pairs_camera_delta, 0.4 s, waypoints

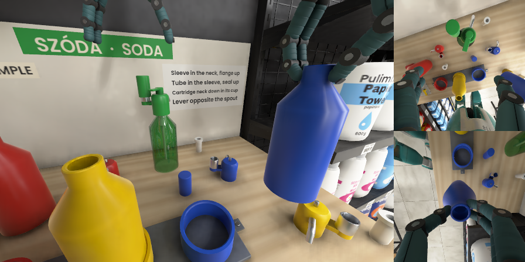R 166 -82 190, -1 93 38, -36 -35 86, 25, tips 0 -21 145, 12 21 146, -12 22 146. L -129 -189 275, -1 93 38, 100 0 1, 126, tips 0 75 145, 12 -74 147, -12 -74 147. Base. Camera 299, 0 -93 -37

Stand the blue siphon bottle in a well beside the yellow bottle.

R: position x=-90 y=+17 z=-15 rotation rx=+0.1 ry=-0.1 rz=+0.3 grip=-14 thumb thumb_x=+0 thumb_y=+23 thumb_z=-10 index index_x=+0 index_y=-17 index_z=-6 middle middle_x=+0 middle_y=-19 middle_z=-7 | L: position x=-70 y=+19 z=-20 rotation rx=-0.3 ry=+0.2 rz=-0.4 | base forward=+0 left=+0 turn_left=+0.0
